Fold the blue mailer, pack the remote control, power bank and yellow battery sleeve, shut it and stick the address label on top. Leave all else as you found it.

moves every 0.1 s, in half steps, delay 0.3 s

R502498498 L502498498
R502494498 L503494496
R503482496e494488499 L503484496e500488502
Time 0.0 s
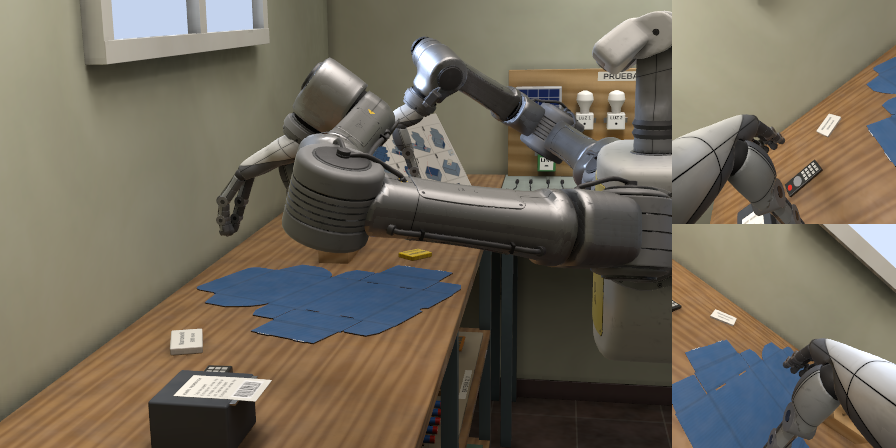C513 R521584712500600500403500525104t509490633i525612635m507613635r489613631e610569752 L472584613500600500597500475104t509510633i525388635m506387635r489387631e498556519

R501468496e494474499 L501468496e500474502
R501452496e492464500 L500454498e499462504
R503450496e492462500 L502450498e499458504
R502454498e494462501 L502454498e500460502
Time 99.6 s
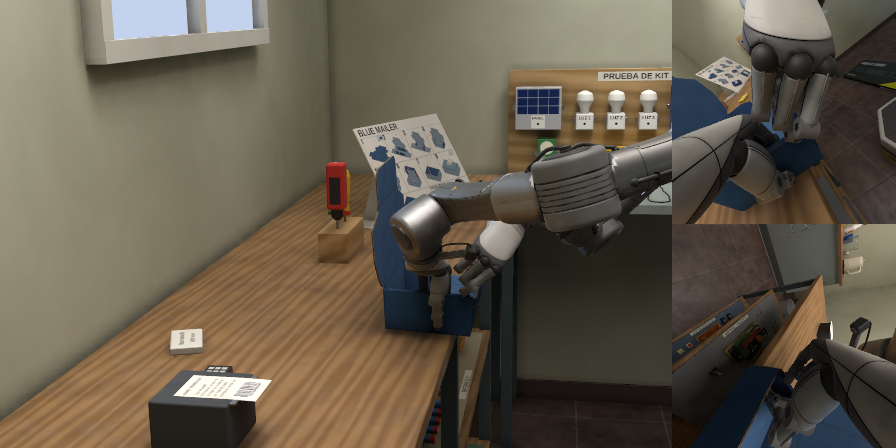C513 R554626670443573538463518409022t515523622i517574622m507547580r489544571e628617743 L541640666500600505476505403003t517458632i523439634m506439634r489438630e578565571

R496532509 Lt502476490
Ri498517505 Lt502476490
Ri497517506 Lt502476490
Ri497518506 Lt502476490
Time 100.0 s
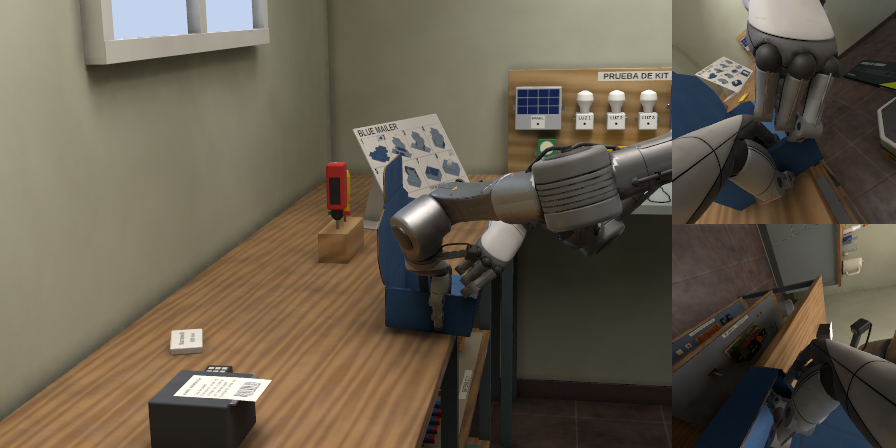C513 R554627670442573537463517409022t515523622i518574622m507547580r489544571e629617744 L541641666500600505476505403003t517458632i523439634m506438634r489438630e578565571

Ri497518505 Lt502476490
Ri497519505 Lt502476490
R494528509 Lt502476490
R494512509i498519505 Lt502476490
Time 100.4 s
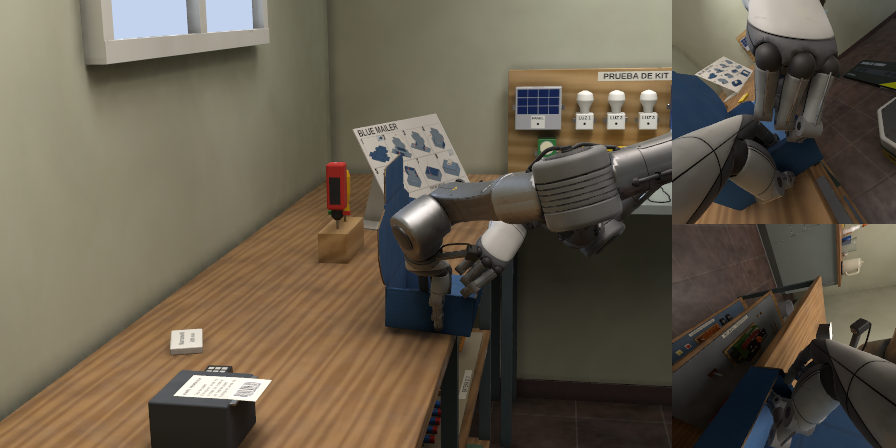C513 R554627670442573537463517409022t515523622i517575622m507547580r489544571e629617744 L541641666500600505476505403004t517459632i523439634m506439634r489438630e578565571

R495494507i498519505 Lt502476490r500503499
R497478505 Lt501476490
R502466511 Lt501481493i499511496m500506498r500503499
R517460540i500502500 L504502503498500502500t500493498i500503499m500502499r500501500
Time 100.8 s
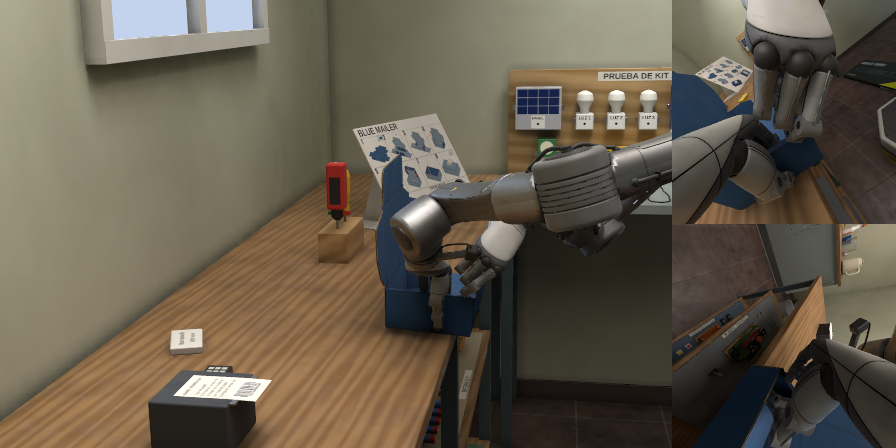C513 R554626670443573537463517409024t515523622i517578623m507547580r489544571e629617744 L541641666500600505476505403004t517459632i523439634m506439634r489438630e578565571

R532464576i501488497 L504498503493500503500t500501500i500499500m500499500r500499500
R541474600498502500500i502485496 L505494503489500502500
R540484606493506496500 L504490503489500502500t500501500r500499500
R534494598476518489500 L504482503493500503500t500501500i500500499m500499500r500498500
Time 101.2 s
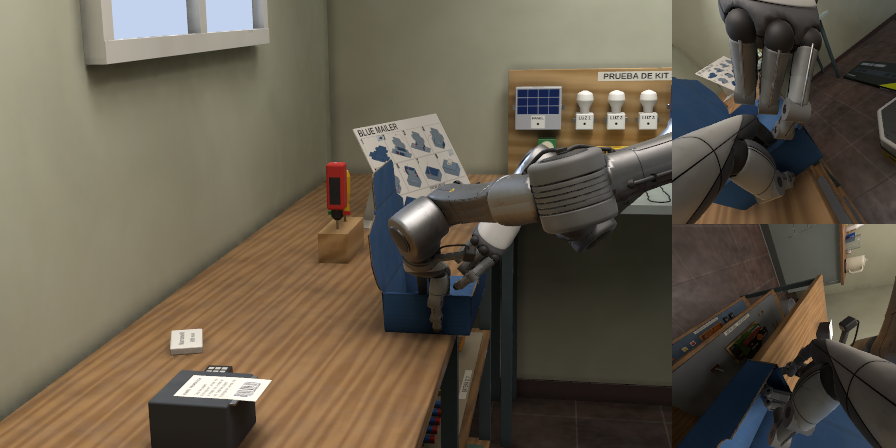C513 R554622672444573539463520409032t515523622i515594627m507547580r489544571e626614745 L541641666501600505476505403004t517459633i523439634m507438634r489438631e578565571

R527504591459530482500i500498500 L502476500496500501500t500502500i500497500m500497500r500497500
R524510586449536478500 L502466500t499508500i500491500m500492500r500492500
R523514588447536477500e582536528 L502458500500500500500t498513500i501486501m500489500r500489500e496476499
R521516588447536477500e582536520 L502456500502500500500t498514501i501486501m500487501r500489501e499476496
